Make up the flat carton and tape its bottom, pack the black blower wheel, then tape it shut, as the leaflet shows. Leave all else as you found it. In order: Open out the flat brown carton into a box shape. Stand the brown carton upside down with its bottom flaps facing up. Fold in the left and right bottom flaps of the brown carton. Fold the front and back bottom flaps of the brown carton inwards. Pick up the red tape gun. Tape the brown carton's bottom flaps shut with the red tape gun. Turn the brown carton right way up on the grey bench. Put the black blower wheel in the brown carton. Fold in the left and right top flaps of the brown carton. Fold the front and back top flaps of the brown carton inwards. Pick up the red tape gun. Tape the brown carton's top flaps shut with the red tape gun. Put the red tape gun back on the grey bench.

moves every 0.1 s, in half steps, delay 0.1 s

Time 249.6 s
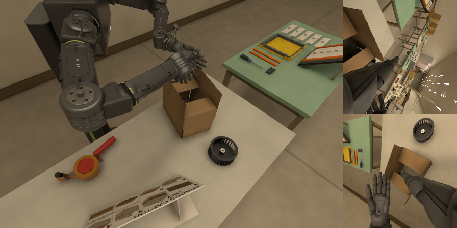C551 R514617412498509600527596492024t546587562i522618585m504629585r485622582l466604570e451586325 L534610426548442435433427515025t547413563i523379581m503371585r485379582l467399574e484606528

R408512500521516510500i500499500 L621524517528570505500
R429514502517514508500i500502497 L612538537550564531500
R445514504512512504500 L603544551564554548500e521456485
R460514505507510500500 L588542558571542558500
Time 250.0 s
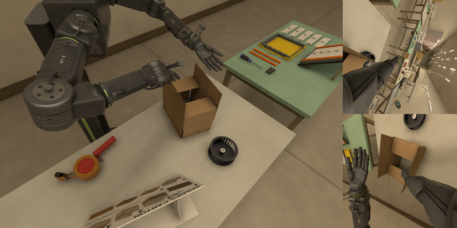C551 R500619412507498600522598500023t546587562i522617586m504629585r485622582l466604570e436581321 L552613427521451416443424530026t547413563i523379581m503371585r485379582l467399574e482611529

R470514506506508498500 L577538559574532563500
R481524504503506498500 L552538547561520550500
R489538505 L526544528
R495550503 L506552513
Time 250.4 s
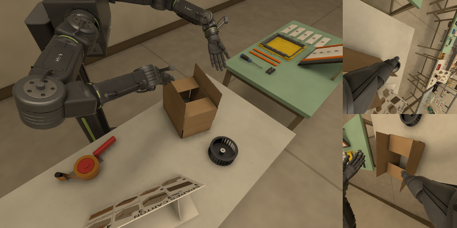C551 R496622412511495599523597502024t546587562i522618585m504629585r485622582l466604570e431579321 L563621435513490401474404506026t547413563i523379581m503371585r485379582l467399574e488598523

R499558506 L496558505
R502560506 L492562503503500501500
R503560505 L491562501
R501548502 L493548500
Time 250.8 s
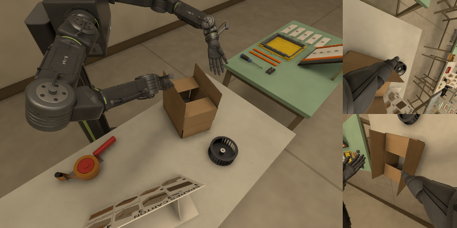C551 R497631413511495599523597503024t546587562i522618585m504629585r485622582l466604570e434581321 L564631436513495401477403502026t547413563i523379581m503371585r485379582l467399574e488600520

R498528501
hold
R497502502
R497500502i500499500
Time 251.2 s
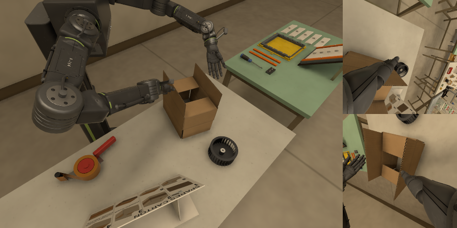C551 R497636413512495599523597503024t546587562i522618585m504629585r485622582l466604570e437583321 L563636435513495401477403502026t547413563i523379581m503371585r485379582l467399574e488603519

Ri501502497
R503498505 L490498500
R523498513 L470498489
R545496523i500503496 L450496481
